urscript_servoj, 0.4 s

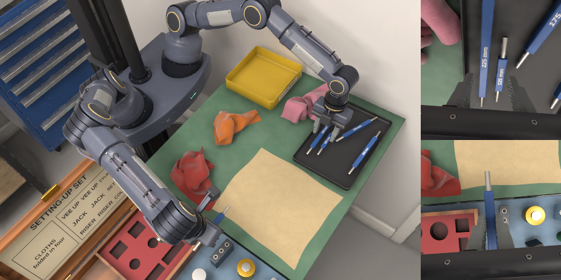R joints 22 47 17 46 -10 89 -100, 598 -335 171, 0 38 -93, 100 0 0, 13. L joints -5 65 -11 46 -1 70 91, 659 163 42, -1 -17 -99, 100 0 -1, 50. Torso joints 525. Camera 889 -548 1091, -41 38 -83, 78 62 -10
servoj([0.3914, 0.8233, 0.2939, 0.8030, -0.1801, 1.5461, -1.7533]) # right
rq_move(224) # right
servoj([-0.0919, 1.1329, -0.1874, 0.8018, -0.0112, 1.2181, 1.5896]) # left
rq_move(139) # left
set_torso([0.525])

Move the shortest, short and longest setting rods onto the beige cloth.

rq_move(255) # right
servoj([-0.0809, 1.1592, -0.1872, 0.8056, -0.0093, 1.1858, 1.5827]) # left
